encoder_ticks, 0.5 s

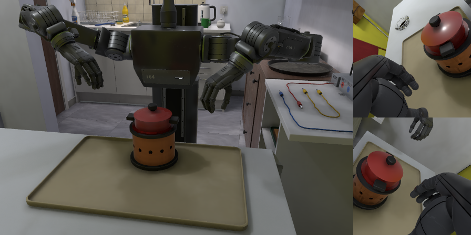R joints 134 60 -120 111 133 -56 -29, 449 -164 259, -1 7 -100, 34 94 6, 70, tips 13 -2 105, 18 81 105, 3 81 105, -11 81 102, -23 81 89. L joints 103 64 -88 106 116 -68 -27, 478 207 220, 0 0 -100, -37 93 0, 27, tips 13 -19 104, 18 -60 105, 3 -59 105, -10 -60 102, -23 -61 92. Torso joints 597. Base. Camera 1182 211 503, -90 -14 -41, -16 99 0
3576,2728,687,3315,3559,1412,1721,70,13,-2,105,18,81,105,3,81,105,-11,81,102,-23,81,89,3219,2782,1051,3258,3363,1270,1739,27,13,-19,104,18,-60,105,3,-59,105,-10,-60,102,-23,-61,92,597,0,0,2048

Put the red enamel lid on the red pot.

3572,2738,686,3312,3555,1402,1710,70,13,-2,105,18,81,105,4,81,105,-10,81,103,-23,80,89,3219,2781,1050,3258,3363,1270,1740,27,13,-19,104,18,-60,105,3,-59,105,-10,-60,102,-23,-61,92,597,0,0,2048
